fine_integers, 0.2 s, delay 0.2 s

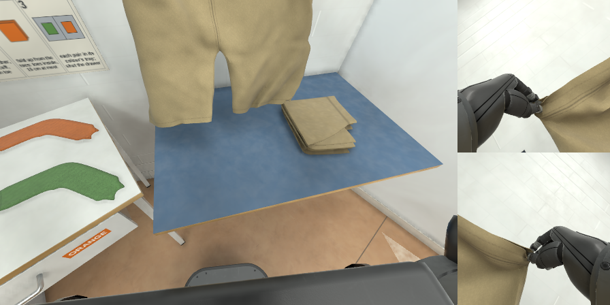R 689 -196 619, 78 23 -58, 55 16 82, 0, tips 13 40 103, 18 50 105, 3 41 106, -11 39 102, -23 40 92. L 638 146 618, 81 -7 -58, -58 5 -81, 0, tips 13 -32 105, 18 -45 106, 4 -42 105, -11 -38 102, -23 -40 92. Base. Head -5 52. Camera 129 -7 566, 60 -6 -80, -9 -100 0
68857,-19650,61850,14317,19079,9835,0,1313,4023,10284,1814,5012,10539,326,4062,10556,-1053,3859,10178,-2300,4033,9215,63814,14561,61776,-15927,17294,-8892,0,1320,-3244,10511,1828,-4467,10627,378,-4223,10477,-1080,-3830,10247,-2324,-4001,9197,0,0,0,-925,9161

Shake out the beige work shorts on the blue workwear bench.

66036,-19904,56754,14263,18981,9923,40,1937,7712,7369,1663,2605,9286,467,2736,9698,-1053,3855,10178,-2292,4031,9215,60908,14195,56856,-15838,17220,-8984,0,2046,-7732,7290,1412,-1649,9014,432,-3002,9745,-1042,-3873,10208,-2324,-4023,9195,-5,1,-1,-924,9160
